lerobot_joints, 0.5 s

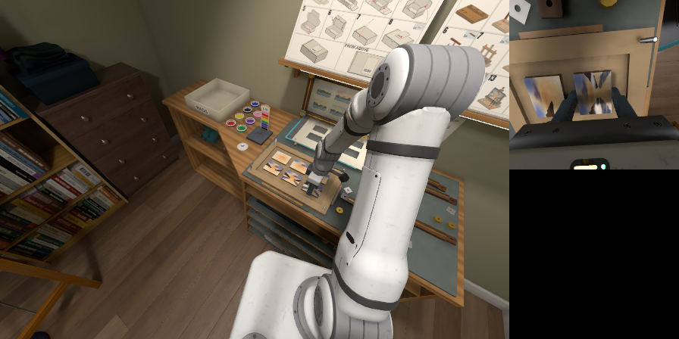R joints -9 31 124 -1 26 -62, 485 67 856, 0 -1 -100, -95 30 0, 57. Torso joints 501. Base. Camera -4 173 1526, 59 19 -78, 30 -95 0
{"j1.pos": -9.2, "j2.pos": 30.5, "j3.pos": 123.9, "j4.pos": -1.2, "j5.pos": 25.5, "j6.pos": -62.4, "grip.pos": 52, "t1.pos": 501.2, "forward.pos": 0.0, "left.pos": 0.0, "turn_left.pos": 0.0}

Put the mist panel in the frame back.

{"j1.pos": -9.1, "j2.pos": 30.6, "j3.pos": 123.9, "j4.pos": -1.0, "j5.pos": 25.4, "j6.pos": -62.6, "grip.pos": 66, "t1.pos": 501.2, "forward.pos": -0.2, "left.pos": 0.0, "turn_left.pos": 0.0}
